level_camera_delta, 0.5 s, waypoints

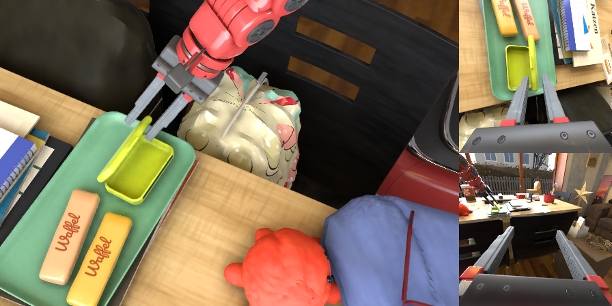R 103 613 1066, -74 11 -66, -66 6 75, 80. L -100 699 469, -56 81 -18, -79 -45 42, 24. Camera 792, 3 86 52, 100 -3 0

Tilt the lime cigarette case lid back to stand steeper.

R500500500500500500500 L543442511500500500556
